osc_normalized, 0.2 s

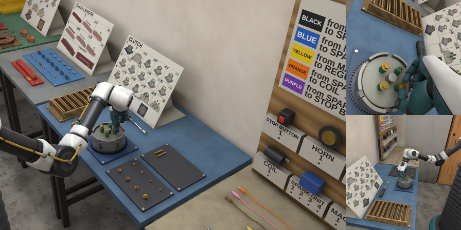R 551 -348 949, -7 -5 -100, 86 50 -8, 6, tips 18 32 106, 18 62 108, 7 44 74, -10 40 66, -21 39 60. Base. Camera -544 -845 1852, 80 20 -57, 28 -96 7

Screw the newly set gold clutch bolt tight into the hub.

[0.007, 0.005, 0.003, 0.002, 0.001, 0.626, 1.00, -0.001, 0.031, 0.000, 0.000, -0.030, 0.000, 0.000, 0.000, 0.000, 0.000, 0.000, 0.000, 0.000, 0.000, 0.000, 0.000, 0.000, 0.000]
